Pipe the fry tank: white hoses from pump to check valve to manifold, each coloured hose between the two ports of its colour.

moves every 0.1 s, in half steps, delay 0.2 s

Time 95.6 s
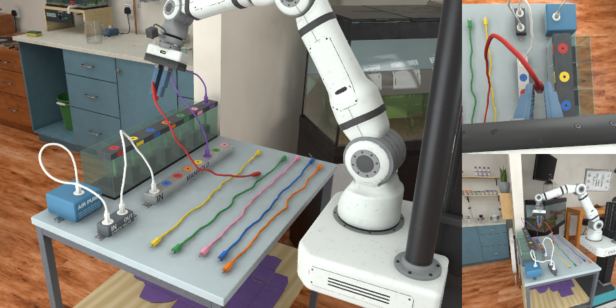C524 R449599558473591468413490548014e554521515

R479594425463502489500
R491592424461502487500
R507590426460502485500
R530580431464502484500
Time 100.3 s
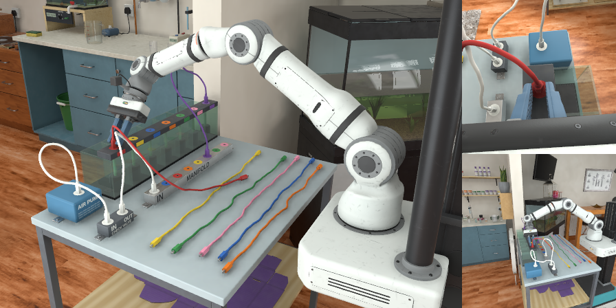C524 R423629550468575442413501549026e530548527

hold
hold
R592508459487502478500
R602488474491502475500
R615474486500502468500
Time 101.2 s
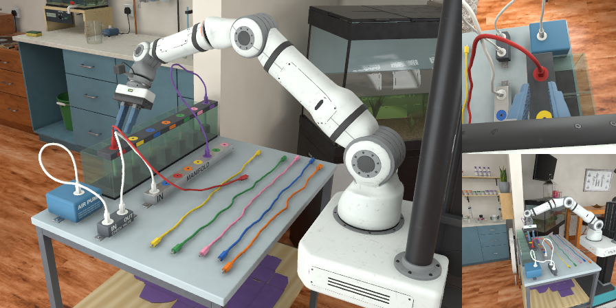C524 R431620558475585453415503552026e536540526

R642514473519504458500
R643524469521506458500
R643532467523506460500
R643540465523506460500
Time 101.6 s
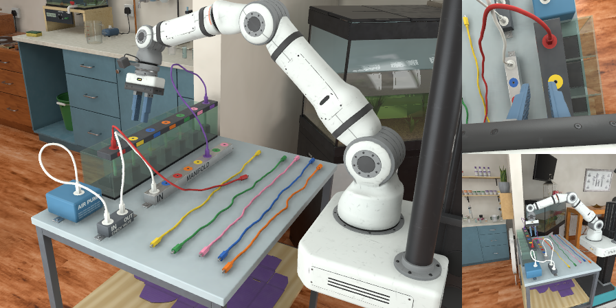C524 R443616564489596474418506557026e541532520

R643546467523506462500
R643550469525506463500
R641552469527506463500
R637554470527506463500
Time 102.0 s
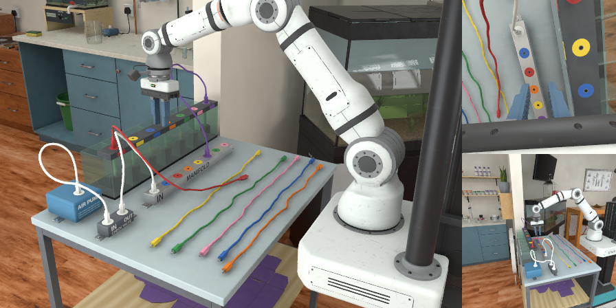C524 R459621566505600496422507563026e547525513

R634556474526506465500
R634562478526506465500
R633568480526506465500
R631576482527506463500
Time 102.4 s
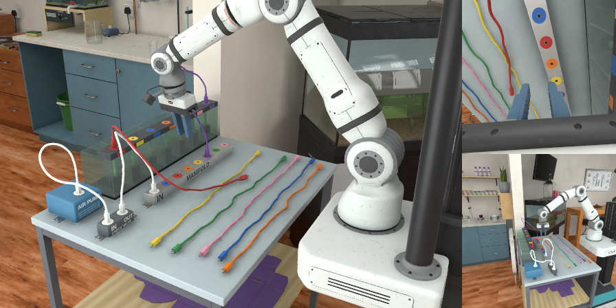C524 R477629566523596516427506568026e550521508

R630580488528506465500
R626580491528506465500
R620578494528506467500
R605572497528506469500
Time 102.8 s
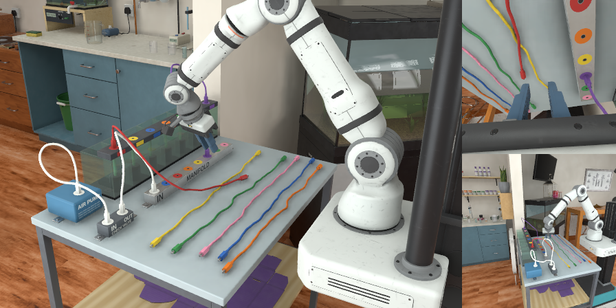C524 R496641566540585535431503572026e547523508

R591562499523506473500
R573552497517504478500
R557542497510502485500
R541526493
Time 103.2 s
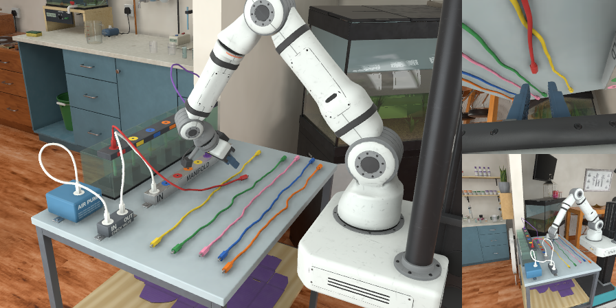C524 R511653569555569547435500576026e538531511

R531512490
hold
hold
hold
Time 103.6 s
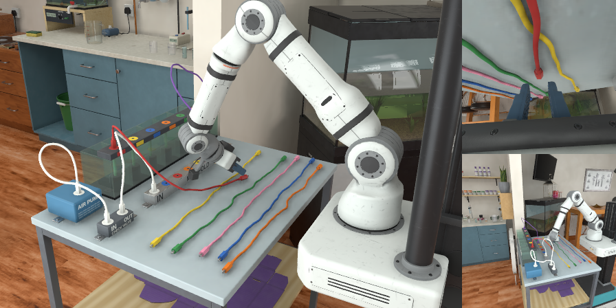C524 R514657570557566549435499576026e536533513

hold
hold
R524504489
hold
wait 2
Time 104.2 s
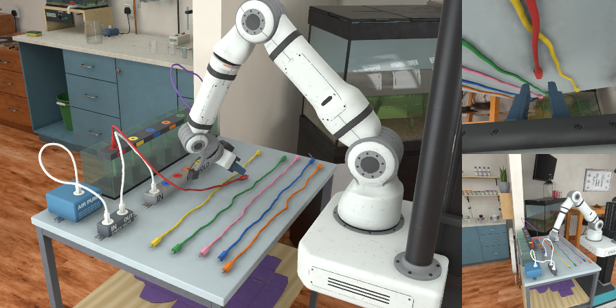C524 R513657570557566549435499576026e536533513

R531518492
R537528496497500492500
R540536499
R538534499
R537528496
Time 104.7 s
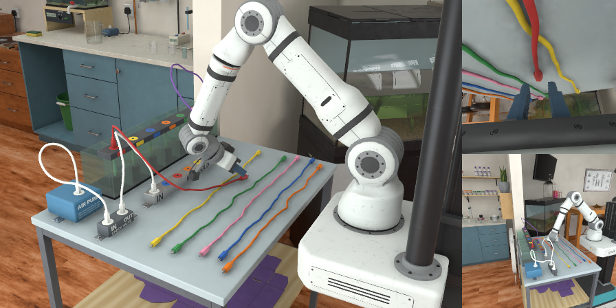C524 R515660571558566548435500576026e535535515

R533522494
R529514491
hold
hold
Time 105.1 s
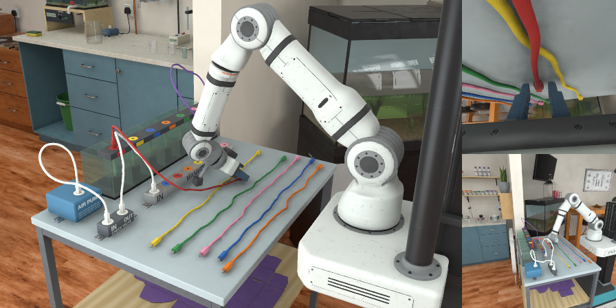C524 R517665573558566548435501576026e533538517

R526506487498498496474
hold
hold
hold
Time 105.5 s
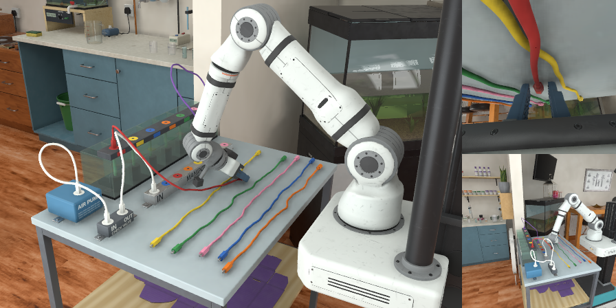C524 R517665573557566549435500576023e534537517

hold
hold
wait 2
R522484487494502499500
R518462486489502505500
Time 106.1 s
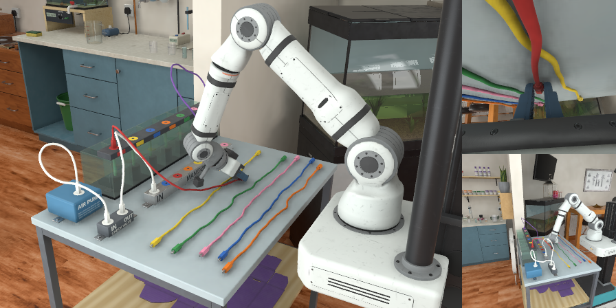C524 R517665573557566549435500576014e534537517

R510440483484502514500
R503436478479502520500
R491434477477504523500
R487438474475504525500
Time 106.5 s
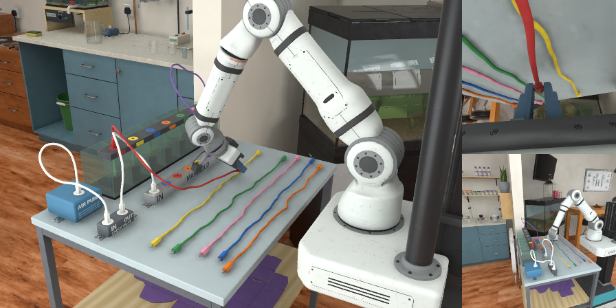C524 R514654572549576542436499577014e544527513

R481444474475504525500
R479454473473504525500
R477470473473506525500
R475480473473504525500
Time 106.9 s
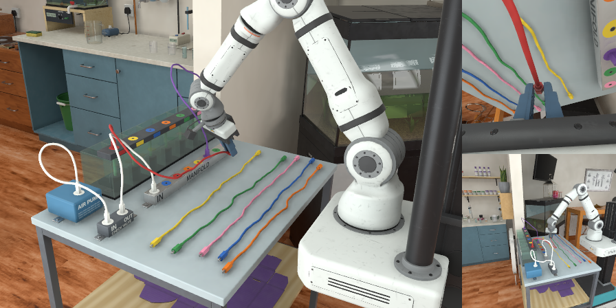C524 R505640570532591528438498579014e558518509

R475486471475504525500
R473492471473504527500
R475496471473504527500
R477498471473504527500
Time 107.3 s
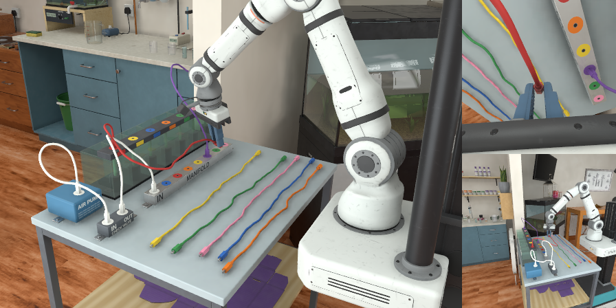C524 R494634568511599512441497581014e563515509

R478498469473504527500
R478502469473504527500
R480512469473504527500
R480524467473504527500
